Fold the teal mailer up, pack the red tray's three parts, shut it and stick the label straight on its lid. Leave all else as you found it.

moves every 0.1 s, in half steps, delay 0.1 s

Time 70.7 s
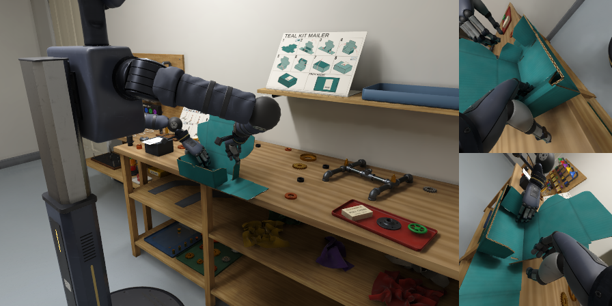C519 R505623579515596523452487587030t515524625i521569626m504569625r487570621l473572609e524551474 L460646621508596528418490556096t514511623i520398626m504400625r488398621l472402606e361582620

R500524521493470496500 Lt501496501i501500500m500501500
R500536516493476498500 Lt501494502i501502501r500502501
R499548513495480497500
R500554508498482499500
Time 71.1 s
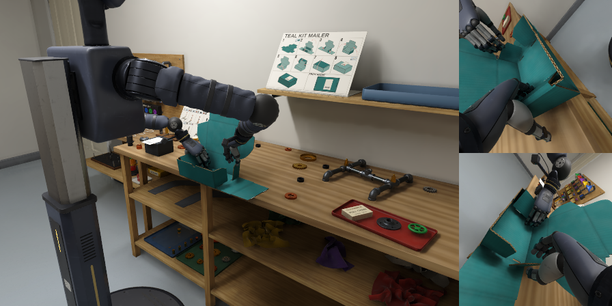C519 R504629583514597521435492576030t515524625i521569626m504569625r487570621l473572609e525551484 L460646621508596528418490556094t514508624i520399626m504400625r488398622l472402606e361582620

R504548505498486499500 Lr500501500
R505536503498490499500 Lt501498500i501501500
R505520503 Lt501499500r500501500
Lt501500500
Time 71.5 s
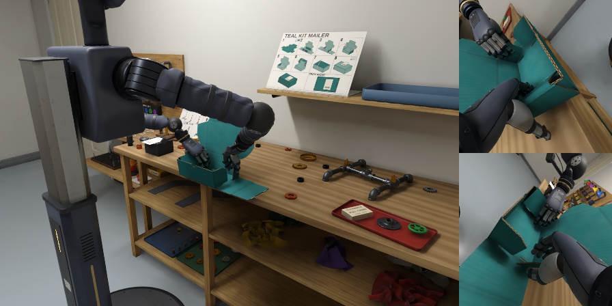C519 R504637583513597521428495570030t515524625i521569626m504569625r487570621l473572609e522557487 L460646621508596528418491556092t515506625i520398625m504400625r488398621l472402606e361582620

R505504503 Lt500502500i501499500m500499500
Lt500502500
Rt500505500i500495500m500495500r500496500l500496500 Lt501502500
Rl500495500
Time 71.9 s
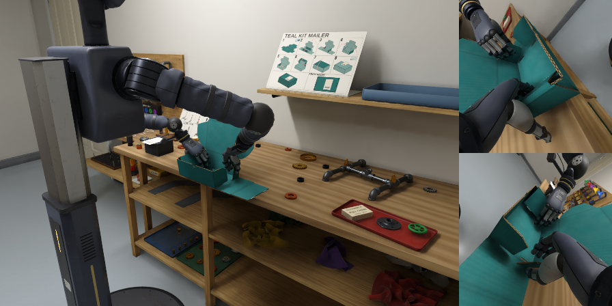C519 R504637583513597521428495570030t515524625i521569626m504569625r487570621l473572609e522558488 L460646621508596528418491556096t514510624i520398625m504400625r488398621l472402606e361582620

Rt500505500i500494500m500494500r500496500l500495500 Lt501496501i501501500m500501500
Rt500505500i500494500m500494500r500496500l500495500 Lt501493502i501502501
Rt500505500i500494500m500495500r500496500l500495500
Rt500505500i500494500m500494500r500496500l500494500
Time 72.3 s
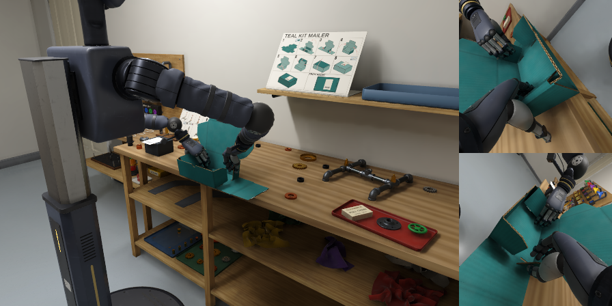C519 R504637583513597521428495570016t515531625i521561626m504561626r487565621l473566609e522558488 L459646621509596528418491556094t514508624i520397625m504400625r488398621l472402606e361582620

Rt500505500i500494500m500494500r500496500l500494500
Rt500505500i500494500m500494500r500496500l500494500
Rt500500499i500494500m500494500r500496500l500500499 Lt501500500i501501500
Rt500508497i499496498m500498498r500491500l500497499 Lt501502500i501500500
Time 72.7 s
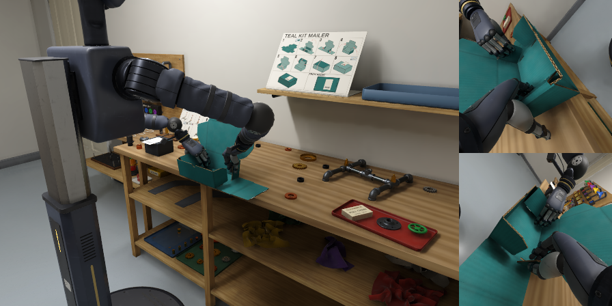C519 R504637583513597521428495569005t515535625i521554626m504555626r487560621l472561610e522558488 L460646621508596528418491556092t515506625i520398625m504400625r488398621l472402606e361582620

Rt502522491i499490495m500496497r500490500 L498534499t501503499m500499500
Rt504535484i499485492m500493495r501496498l500498500
Rt505535482i499485492m500491495r502492497l501498500 Lt500501500i502501501r500501500
Rm501490495r502491496l501497499 Lt500499500i502502501
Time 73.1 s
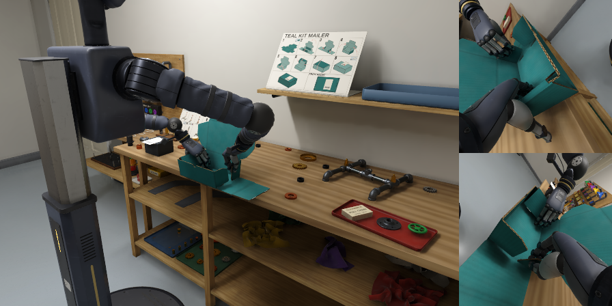C519 R504637584513597521428495569000t515538623i523550624m504554625r486556623l472560609e522558488 L460647621509596528418491556096t515509624i519396625m504400625r487397621l472402606e361582620

Ri494485492r501493497 Lt500498501i502503501
Ri498483491r501492496 Lt500496501i502504501m500501500r500502501
Rt505532483 Lt500498501i502503501
Lt500497501i502505502m500503500l500502501
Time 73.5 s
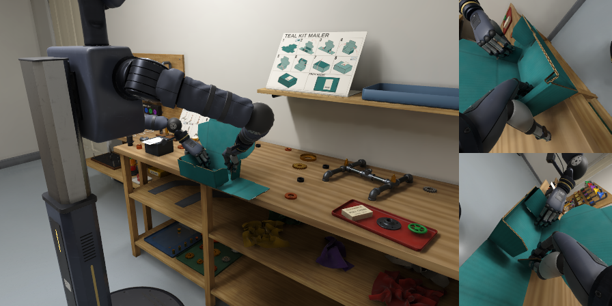C519 R504637584513597521428495569000t515539623i522550624m505554625r487556622l472559609e522558488 L460647621509596528417492556095t515508624i519396625m504400625r487397621l472402606e360582619

R506504500502502499500 Lt500499500r500501500
R504506499503502497500 Lt501500500
R503508497507502494500e502494493 Lt501500500
R501510498509500493500e502494491
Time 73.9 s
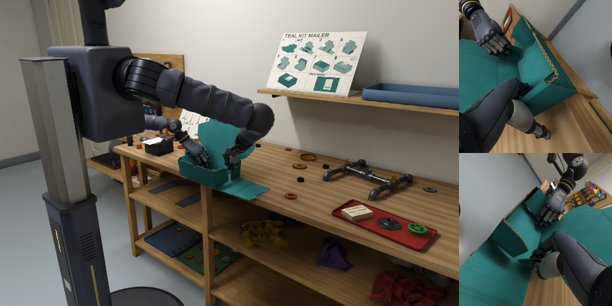C519 R504637583515596523428495569000t514539623i520550624m505553625r487556622l472558609e522558487 L460647621509596528417492556092t515506625i519396625m504402625r487397621l472404606e360582619

R499512496509500493500 Lt500501500i502504501
R499512496509500493500
R499512496507500494500 Li502503501
Lm500499500
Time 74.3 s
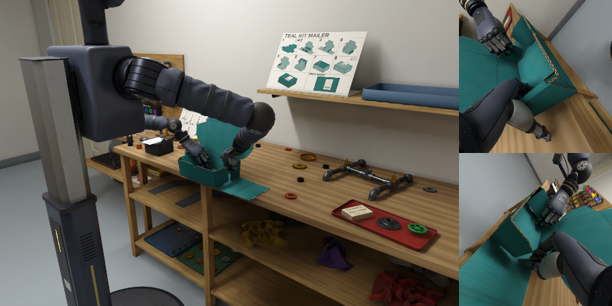C519 R503638583520594529427494568000t514539623i520550624m505553625r487556622l472558609e522557486 L460647621509596528417492556094t515508624i519397625m504403625r487397621l472404607e361582619

R502508499502502499500
Rt507532484l500499500
hold
R504508499500500500500
Lt501500500
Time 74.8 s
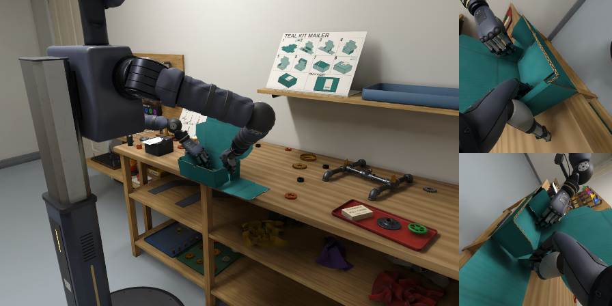C519 R502638583521593530427494568000t514539623i520550624m505553625r487555622l472558609e522557485 L460647621509596528417492556094t515508624i519397625m504403625r487397621l472404607e360582619

hold
Lt500497501i502504501m500501500r500501500
Lt500485503i502510503m500504500r500503501
R502508499502502499500 Lt500482503i502512503
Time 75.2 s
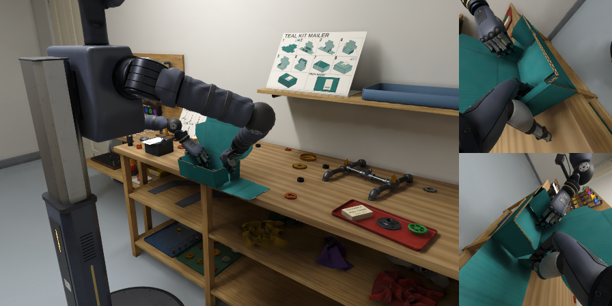C519 R502639583521593530427494568000t514540623i520551624m505553625r487555622l472558609e522557485 L460647621509596528417492556094t515508624i519397625m504403625r487398621l472404607e361582619

R501510498503502497500
R501512498505500496500 Lt501490501m500502500
R501512496505500496500 L494524502t501492501i502512503m500502500
R501514496505500496500 L495518504
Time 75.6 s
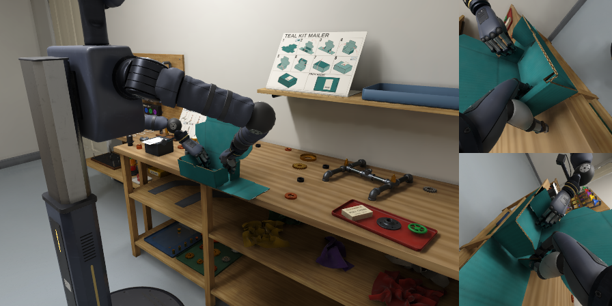C519 R502639583523592533427494568000t514540623i520551624m505553625r487555621l472558609e522557484 L460647621510596527418493556077t515494627i519397625m504405625r487399622l472404607e360582619

L495508505508496512500t501492501i502513503m500503500
Rt508531484i500482491r502492496l499499500 L493496506t501492500i502514503m500504500r500502500
R503510497499502498500 L494486508510496507500t500491500i502515502m500507500r501503500l500501501
L494480510513500501500t500493500i502513502m500508500
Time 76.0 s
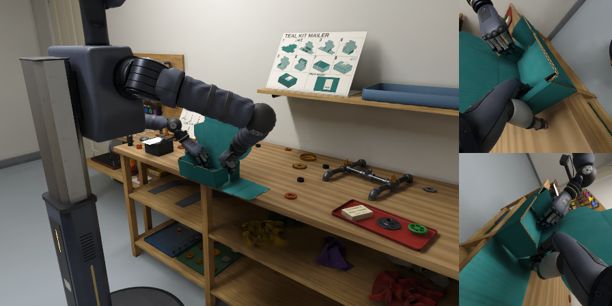C519 R502640582524591535427494568000t514539623i520551624m505553625r487555621l472557609e522557483 L459646621508596528417491556069t515487628i519401626m504405626r487400622l472404607e360581620

Rr500494497l500499500 L493482510514504492500t500494499i501511500m500509499r500502500l500502501
L493488510517508485500t500494499m500509499r500502500
L492494508519512480500t500494499i500506499m500509499r500503500
L493500506520516476500t501489497i500514498m500511499r500503500l500504501
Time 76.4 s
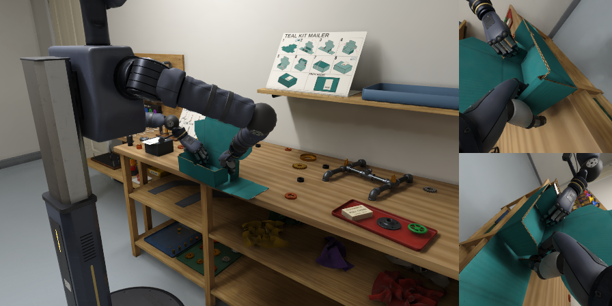C519 R502640582525590535427494568000t515539623i520550624m505553625r487555621l472557609e522557484 L459642622515592535418492557053t515479627i520412628m505409625r488403622l472406607e356580620

L493504506520518474500t500516498i501501498m499505500r500509500l500505502
L493504506520518474500l500503501
L493502506512510482500i500498498
hold
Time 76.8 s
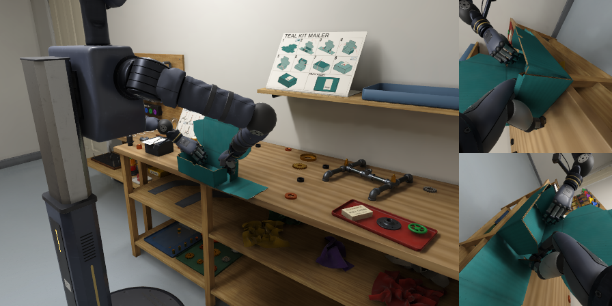C519 R502640582525590535426494567000t514539623i520550624m505553625r487556621l472558609e522557484 L459641623535583544425497566058t515486625i522412625m504414625r488411622l472410609e349580619

R506506498501502502500 L498500501501502498500m500499500
Rt509532484m500491496l501497500 Li500503500
hold
R500500500500500500500 L500500500i500504501
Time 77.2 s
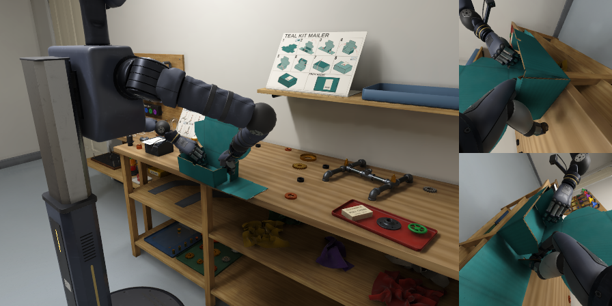C519 R502640582525590535426494567000t514539623i520550624m505553625r487556621l472558609e522557484 L459641624539580545426499567065t515493625i521411624m504414625r488412622l473413610e347580619

hold
Li500505501
hold
hold
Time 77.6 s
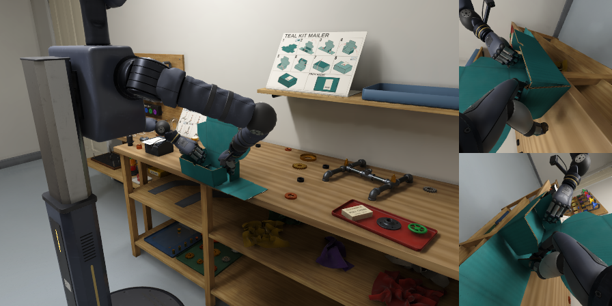C519 R502639582525590535426494567000t515539624i520550624m505553625r487554621l472556610e523557484 L459641624539580545426499567065t515493625i521413625m504414625r488412622l473413610e347580619

R501504498501502502500 L498502499503504495500
R503506495501504502500 L496504499507506490500
R503506495 L496504499506506492500
Ri499481490l500497499
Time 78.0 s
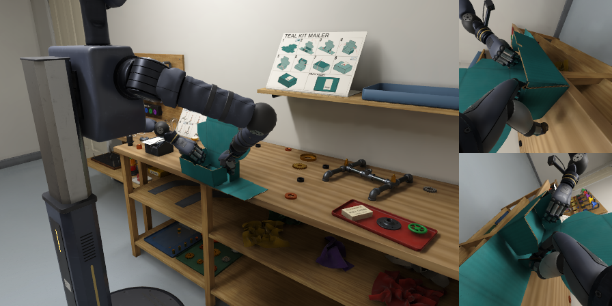C519 R502640582525590535427494568000t515539624i520550624m505553625r487555621l472556610e523557483 L459641623543578546428500569064t515493625i521414625m504414625r488412622l473413610e346579619

hold
hold
Lt502485500i500499500m500511500r500514500l495495499
Lt502478501m499507503r497510501
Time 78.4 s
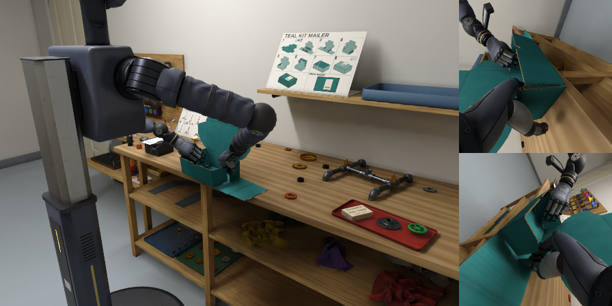C519 R502640582525590535427494568000t515539624i521550624m505553625r487554621l472556609e523557483 L458641623545577546428500570064t515493625i521414625m504414625r488412622l473413610e346579619

Lt502479501i500513500m500515497r498515498
Lt502481499m500515496r499515497
Lt501488499m500514496r501515496
Li500506500m500508499r502514495
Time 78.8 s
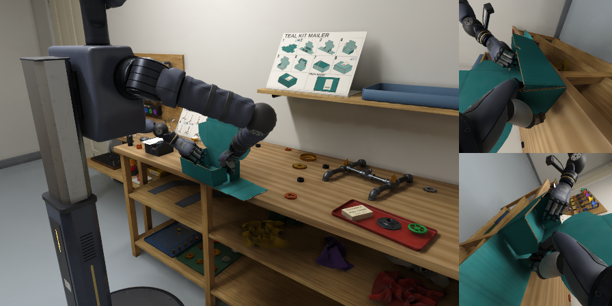C519 R502640582525590535427494568000t515539624i521550624m505553625r487554621l472556609e523557483 L459641623545577546429500570033t518470625i521420626m503424625r486429621l469409609e346579619

Lt500492499r502514495
Lt501485496r502514495
Rt508531484i498482490m500492496l502497499 Lt500482495r502514494
Lt499482494m501504499
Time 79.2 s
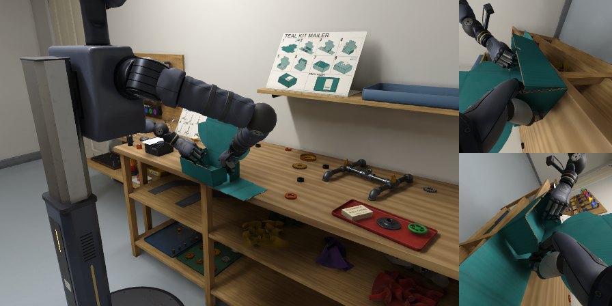C519 R502640582525590535427494568000t515539624i521550624m505553625r487555621l472556609e522557483 L459641623545577546429500570027t518467626i521423626m503427625r486434620l469409609e346579619

Lt498482494
Lt497482494m500503500r502515494
Rl500498499 Lt498492497i500505499m501502499r501498502l504504500
L497500505499500498500t500479491i500513497m501506498r501499501l504512500
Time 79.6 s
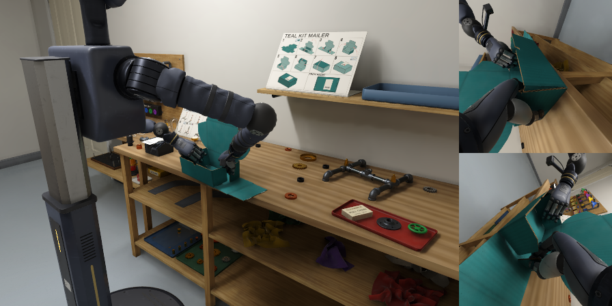C519 R502640582525590535427494568000t515539624i521550624m505553625r487555621l473556609e522557483 L459641623545577546429499570026t517465625i521423626m503427625r486434620l469409609e346579619

L498500507499502498500t502466483i499520495m501510496r502502500l503519500
L498502507500506500500t503463481i499522495m501513497r501506499
L498502507498510501500t503466482i499522495m500513496
L498502507496510499500
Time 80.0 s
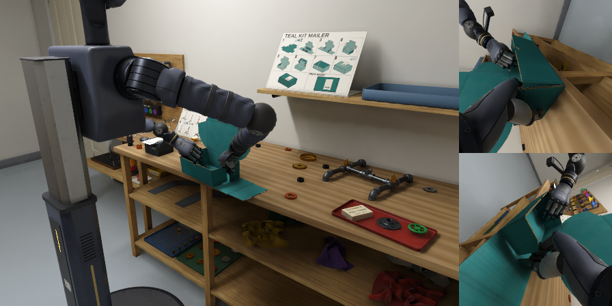C519 R502640582525590535427494568000t515539624i521550624m505553625r487555621l472556609e522557483 L458641624547576544432500573021t518462624i521423625m504427625r487431621l473429609e346577621

L498500507493506496500r501507498
L498498507489504491500t502468483
L498498507486502487500
L498496507484500486500
